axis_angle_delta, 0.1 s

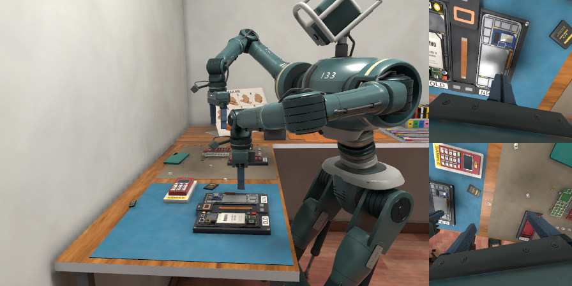R 362 -263 210, 1 0 -100, 0 -100 0, 110. L 381 -4 57, 1 0 -100, -43 -90 0, 4. Base. Camera 756 898 429, -30 -92 -23, -95 32 -4

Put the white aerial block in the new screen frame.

right position: 0.0 0.0 0.0
left position: -0.5 -0.9 -0.7; rotation: -0.91 -0.16 0.39 0.2; gripper: 0.6
base: 0.0 0.0 0.0
